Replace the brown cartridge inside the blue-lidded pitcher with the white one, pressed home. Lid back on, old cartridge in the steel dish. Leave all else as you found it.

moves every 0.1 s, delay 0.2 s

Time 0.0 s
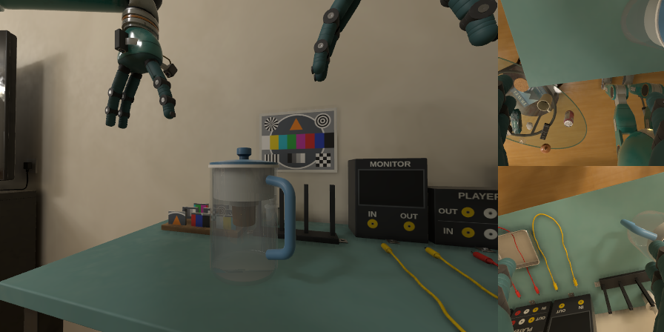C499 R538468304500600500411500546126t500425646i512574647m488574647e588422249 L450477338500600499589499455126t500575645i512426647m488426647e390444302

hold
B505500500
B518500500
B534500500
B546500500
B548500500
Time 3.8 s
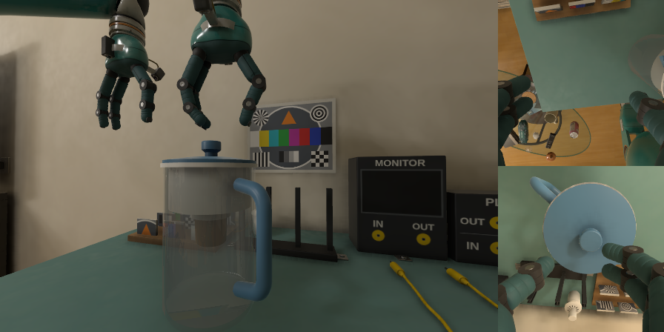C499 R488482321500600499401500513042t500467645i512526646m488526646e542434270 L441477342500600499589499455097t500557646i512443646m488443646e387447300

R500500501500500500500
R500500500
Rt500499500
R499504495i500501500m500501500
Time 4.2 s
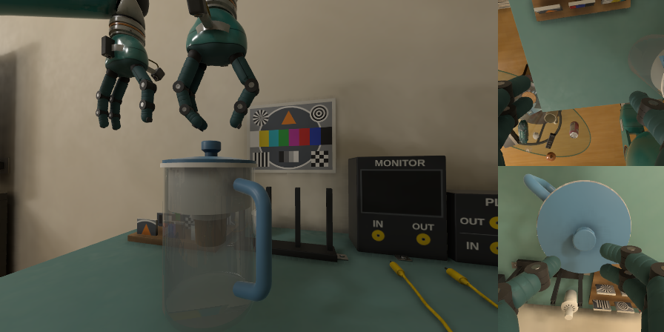C499 R487482321500600500401500512040t500471646i512527647m488527647e540435270 L441477342500600499589499455097t500558646i512443646m488443646e387447300

R497510492
R498514494
R499516498
R500515499
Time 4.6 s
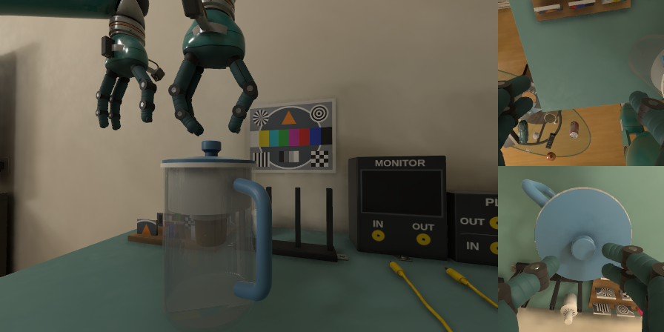C499 R486485319500600500401500512041t500470646i512529647m488529647e542435270 L441477342500600499589499455097t500558646i512443646m488443646e387447300

R500512500t500504500i500495500m500495500
R500507500t500505500i500494500m500494500
R500504500t500505500
R500502500t500505500i500494500m500494500
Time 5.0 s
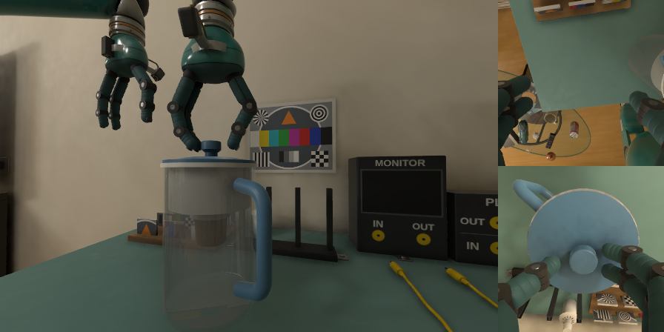C499 R486491319500600500401500512038t500472646i512527647m488527647e544437271 L441477342500600499589499455097t500558646i512443646m488443646e387447300

R500501500t500505500i500494500m500494500
Rt500505500i500494500m500494500
Rt500505500i500494500m500494500
Rt500505500i500499500m500494500
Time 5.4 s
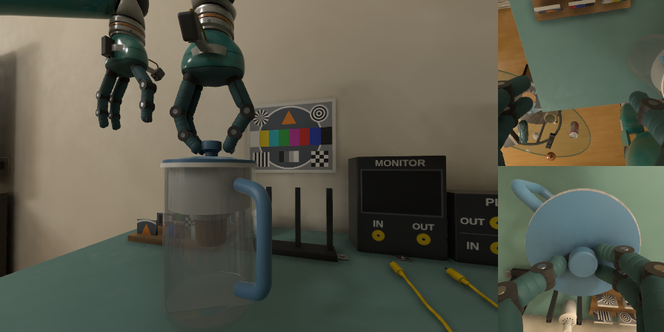C499 R486492319500600500401500512025t500478646i512520647m488520647e544437272 L441477342500600499589499455097t500558646i512443646m488443646e387447300

Rt500501500m500494500
Rt500510496i500491497m500492497
Rt500519492i500483494m500486494
R500498500t500519491i500483493m500485493
R501489500t500519492i500483494 L501501500498497499500
R504479499t500519492 L501501499495494498500
